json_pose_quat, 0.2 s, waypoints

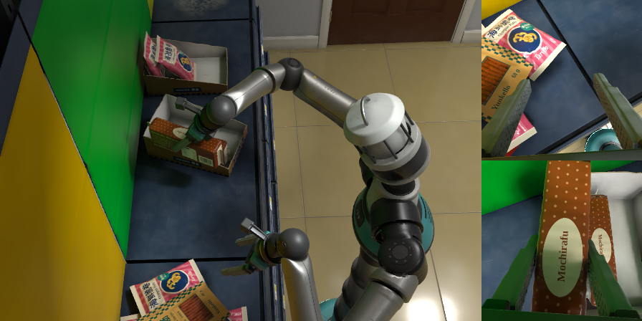R 541 -230 1370, 51 -25 -82, -45 -89 -1, 49. L 404 120 1353, 58 -27 -77, -42 -91 0, 75. Camera 358 757 2643, 2 -58 -81, -100 2 -3
{"right": {"position": [0.541, -0.230, 1.370], "rotation": [0.067, 0.927, -0.221, 0.294], "gripper": 0.049}, "left": {"position": [0.404, 0.120, 1.353], "rotation": [0.073, 0.918, -0.203, 0.332], "gripper": 0.075}}

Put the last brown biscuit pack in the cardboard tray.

{"right": {"position": [0.534, -0.280, 1.371], "rotation": [0.062, 0.932, -0.204, 0.295], "gripper": 0.045}, "left": {"rotation": [0.073, 0.918, -0.202, 0.333]}}
